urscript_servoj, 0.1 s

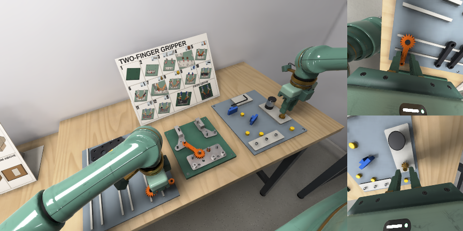R joints 116 71 -115 112 119 -94 69, 441 -370 59, 1 0 -100, -1 -100 0, 23. L joints 83 50 -81 128 117 -114 25, 390 186 44, 1 -1 -100, 100 1 1, 24. Torso joints 285. Base. Camera 161 178 556, 67 -20 -72, -39 -92 -10
servoj([2.0287, 1.2448, -2.0146, 1.9592, 2.0850, -1.6455, 1.1989]) # right
rq_move(203) # right
servoj([1.4544, 0.8686, -1.4150, 2.2339, 2.0393, -1.9889, 0.4407]) # left
rq_move(200) # left
set_torso([0.285])
set_base([0.000, 0.000, 0.0000])

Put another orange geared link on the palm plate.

servoj([2.0289, 1.2446, -2.0147, 1.9597, 2.0848, -1.6461, 1.1999]) # right
servoj([1.4444, 0.8682, -1.4186, 2.2311, 2.0315, -1.9894, 0.4209]) # left
set_base([0.000, 0.000, 0.0001])
